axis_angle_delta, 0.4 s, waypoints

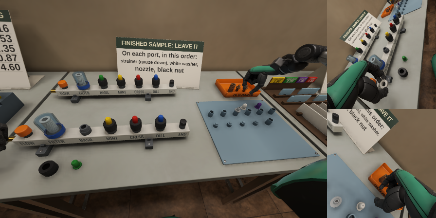R 478 -569 89, 0 -1 -100, 100 3 0, 13, tips 15 27 124, 15 67 126, 6 43 74, -10 40 66, -22 39 60. L 415 296 116, 0 -1 -100, -54 84 -1, 18, tips 15 -29 124, 24 -63 126, 6 -63 125, -10 -42 57, -22 -41 52. Base. Head -19 36. Camera 149 -28 407, 67 -26 -69, -32 -95 5

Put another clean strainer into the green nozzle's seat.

right position: -5.8 7.2 -0.8; rotation: 0.04 0.00 1.00 25.5; gripper: 1.3; thumb: 0.0 0.0 0.0; index: 0.0 0.0 0.0; middle: 0.0 0.0 0.0; ring: 0.0 0.0 0.0; little: 0.0 0.0 0.0
left position: 0.0 0.0 0.0; gripper: 0.3; thumb: 0.0 -0.5 -0.1; index: 0.0 0.2 -0.1; middle: 0.0 0.2 -0.1; ring: 0.0 0.1 0.0; little: 0.0 0.0 0.0
base: 0.0 0.0 0.0
